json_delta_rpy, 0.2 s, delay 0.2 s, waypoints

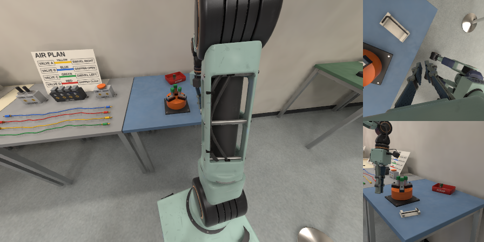R 431 -166 963, -18 -9 -98, -83 -52 20, 13. Base. Camera -5 109 1390, 64 -22 -74, -33 -94 0

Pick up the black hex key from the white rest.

{"arm": {"position": {"x": 17.1, "y": -25.4, "z": -16.2}, "rotation": {"roll": -2.1, "pitch": 3.0, "yaw": -30.7}}, "base": {"forward": 0.1, "left": 0.3, "turn_left": 0.0}}
